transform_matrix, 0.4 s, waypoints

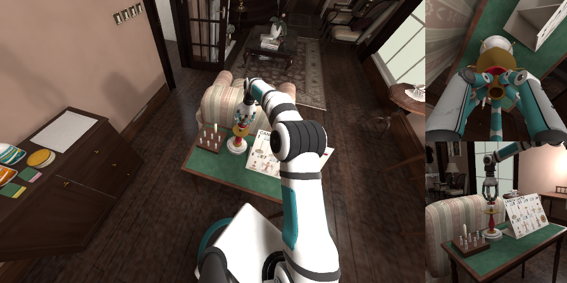R 550 505 1052, 0 0 -100, -100 -5 0, 28, tips 0 -22 146, 20 -6 147, 13 18 147, -13 18 147, -21 -7 147. Base. Camera -6 239 1705, 40 38 -83, 69 -73 0
matrix: 0.046 -0.999 0.003 0.550 -0.999 -0.046 0.001 0.505 -0.001 -0.003 -1.000 1.052; gripper: 0.028; thumb: 0.000 -0.022 0.146; index: 0.020 -0.006 0.147; middle: 0.013 0.018 0.147; ring: -0.013 0.018 0.147; little: -0.021 -0.007 0.147
base: 0.000 0.000 0.000

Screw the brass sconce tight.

matrix: 0.044 -0.999 0.004 0.551 -0.999 -0.044 0.003 0.505 -0.003 -0.004 -1.000 1.053; gripper: 0.008; thumb: 0.000 -0.011 0.142; index: 0.003 -0.001 0.139; middle: 0.003 0.004 0.139; ring: -0.003 0.004 0.139; little: -0.005 -0.002 0.139
